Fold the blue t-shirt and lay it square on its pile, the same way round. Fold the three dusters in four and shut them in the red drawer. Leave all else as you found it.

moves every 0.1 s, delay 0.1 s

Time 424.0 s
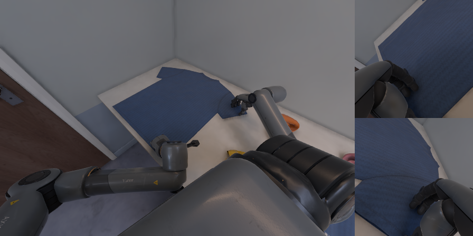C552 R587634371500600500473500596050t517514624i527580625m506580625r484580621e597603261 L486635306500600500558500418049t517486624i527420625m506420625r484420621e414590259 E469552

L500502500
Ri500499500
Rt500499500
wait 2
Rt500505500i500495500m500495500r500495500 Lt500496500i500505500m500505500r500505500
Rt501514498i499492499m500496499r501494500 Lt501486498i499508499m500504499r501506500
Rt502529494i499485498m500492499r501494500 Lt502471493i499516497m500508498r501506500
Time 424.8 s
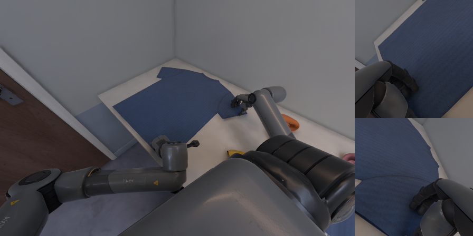C552 R587634371500600500473500596045t517516624i526577625m506577624r485578621e597603261 L486635306500600500558500418045t517484624i526423625m506422624r485422621e414590259 E469552

Rt503535489i498480496m500489498r500495500 Lt503465489i498520496m500511498r500505500
Rt503529489i498481495m500488497r501494500 Lt503472489i499518495m500512498r501506500
Rt502515495m500490498r501492500 Lt501486495i499511497m500510499r501508500
Rt502512496i499488497m500491499r501492500 Lt501488495i499512496m500509498r501508500
Rr501493500 Lt501489496i499512497m500507499r501507500
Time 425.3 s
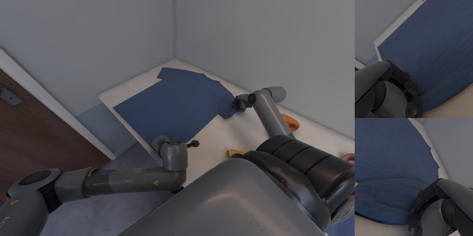C552 R587635371500600500473500596000t519548616i525562622m506563621r486567621e597603260 L486635306500600500558500418000t519452616i525439622m506436622r486433621e414590259 E469552

Rt502514494i499483495m500493499r501494500 Lt501486493i499515495m500507498r500505500
Rt502516492i498482493m500492498r500494500 Lt502485492i499517494m500507498r500504500
Rt502517491i498481493m500492498r500495500 Lt502483491i499518493m500507498r500504500
Rt502518490i498480492m500492497
Rt503519490m500492497r500497500 Lt503482491i498518493m500507498r500503500
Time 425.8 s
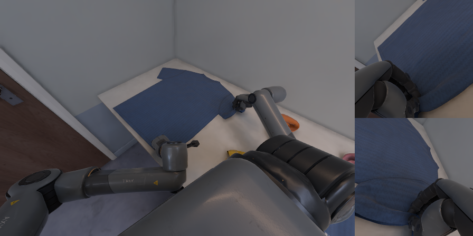C552 R587635371500600500473500596000t519548618i525560624m506558623r487557621e597603261 L486635306500600500558500418000t518452617i525440623m506441622r486441621e414590259 E469552

Ri498479492m500492497 Li498519493m500508498
Rt503520490 Lt503482490r500502500
Rt503520489m500491497r500498500 Lt503481490i498520492m500509497r500502500
Rt503521488i498478490 Lt503480489i498521491
Rt503522488m500490496r500498500 Lm500509496r500502500
Ri498477490 Lt503479489
Li498521491
hold
Rr500499500 Li498522491m500510496r500501500
Rm500490495 Lt503479488i498523490
hold
Lm500511495r500501500
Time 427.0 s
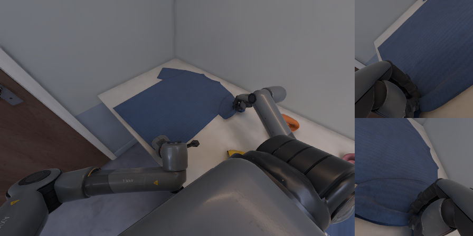C552 R587634371500600500473500596000t519548619i525560625m506557624r487553621e597603261 L486635306500600500558500418000t518451618i525440625m506442624r487447621e414590259 E469552

Lt503478488
hold
hold
hold
Li498524489r500501500
Lt504478487
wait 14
R498491502500498500500 L499497501
R495479504500495500500 L498492502
R492472507500494500500 L497490503
R491472509500494500500 L496489503
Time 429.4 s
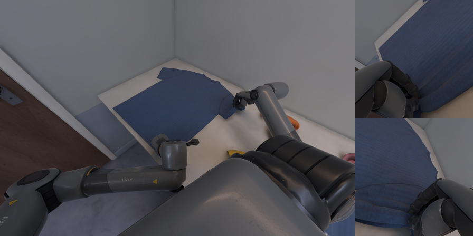C552 R585627372500600500468500595000t519548619i525560625m506557624r487552621e599601264 L485632306500600500558500418000t518451619i525440625m506443624r487448621e413590259 E469552

R490472510500494500500 L496488503
R489473511500493500500 L496488504
R487473513500493500500 L495489505
R485472515500493500500 L495489505
R482472517500492500500 L494489506
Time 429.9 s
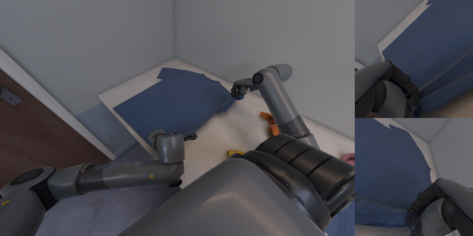C552 R580614378501600500458500591000t519548619i525560625m506557624r487552621e601597273 L483626309500600500558500418000t518451619i525440625m506443624r487448621e412588259 E469552

R481473519500492500500 L493489507e495492502
R480476521500493501500 L492490508
R479479521500493501500 L493491508
R479483521500492500500 L492493508
R479485521500492500500 L492494508
